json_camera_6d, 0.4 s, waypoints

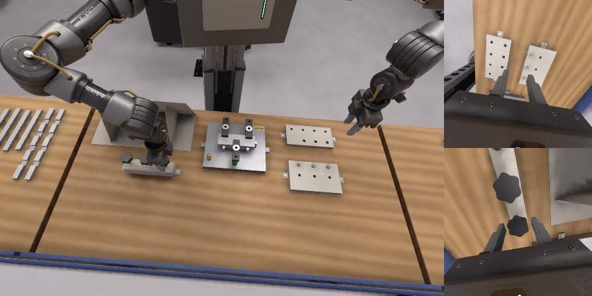R -211 47 832, -4 48 88, 7 -87 48, 54. L 432 -73 774, -3 48 88, -7 87 -48, 38. Base. Camera 857, 3 -48 -88
{"right": {"position": [-0.211, 0.047, 0.832], "rotation": [-0.997, -0.080, 0.004, 0.072, -0.872, 0.484], "gripper": 0.054}, "left": {"position": [0.432, -0.073, 0.774], "rotation": [0.997, 0.080, -0.007, -0.073, 0.874, -0.480], "gripper": 0.038}, "base": [0.000, 0.000, 0.000]}

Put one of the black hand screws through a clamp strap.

{"right": {"position": [-0.211, 0.047, 0.832], "rotation": [-0.997, -0.080, 0.005, 0.072, -0.872, 0.484], "gripper": 0.000}, "left": {"position": [0.432, -0.073, 0.774], "rotation": [0.997, 0.079, -0.006, -0.073, 0.874, -0.481], "gripper": 0.038}, "base": [0.000, 0.000, 0.000]}
